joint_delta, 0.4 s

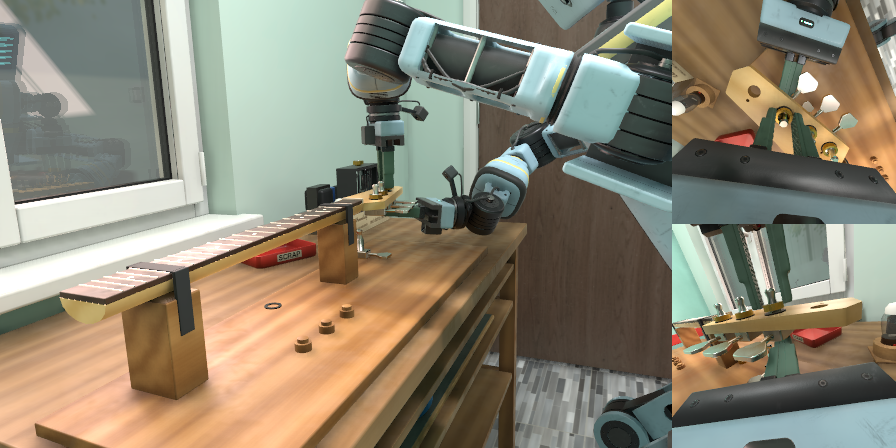R joints 112 30 -114 113 -49 -53 -57, 551 32 98, 71 70 10, 70 -72 1, 0. L joints 145 13 -105 81 112 -84 110, 553 36 160, 0 0 -100, -72 69 0, 23. Torso joints 302. Base. Camera 8 975 286, 57 -80 -19, -82 -58 -5

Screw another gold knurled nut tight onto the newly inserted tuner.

R496500502499489496504500 L459508555499455467030477 T501 B500500500
